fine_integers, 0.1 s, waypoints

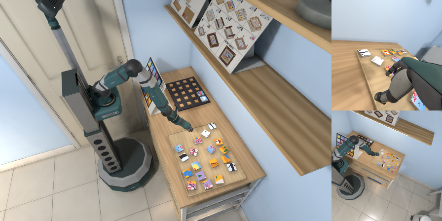R 536 -323 65, 27 16 -95, 51 -86 0, 37, tips 15 11 125, 15 83 126, 6 44 74. Base. Camera 162 -1058 1227, 19 62 -76, 93 -36 -6
53559,-32349,6453,-29188,-7925,-4693,3738,1490,1091,12450,1500,8292,12581,635,4365,7396,0,0,0

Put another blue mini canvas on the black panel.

48117,-37443,6282,-29838,-4958,-5840,3762,1487,1058,12452,1503,8312,12582,636,4367,7408,79,-1,-5
